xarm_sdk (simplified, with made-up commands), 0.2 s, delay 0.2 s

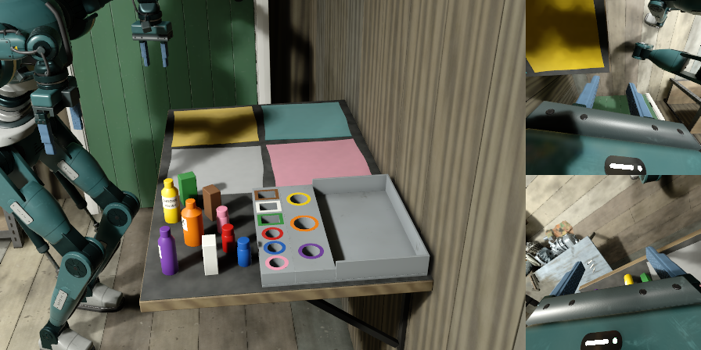R 370 -420 1031, 0 1 -100, 0 100 1, 110. L 351 160 995, 1 0 -100, -100 -1 -1, 49. Base. Camera 1077 -1486 1608, -21 84 -50, 97 22 -3
right.set_servo_cartesian([369.9, -420.0, 1030.5, 179.4, 0.0, 179.9])
right.set_gripper_position(850)
left.set_servo_cartesian([350.6, 159.9, 995.2, -179.6, -0.2, -89.4])
left.set_gripper_position(378)
base.move(0.0, 0.0, 0.0)

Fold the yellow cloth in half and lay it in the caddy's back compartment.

right.set_servo_cartesian([362.5, -423.2, 1016.4, 174.4, 1.0, 179.1])
left.set_servo_cartesian([350.6, 159.7, 995.3, -179.6, -0.2, -89.4])
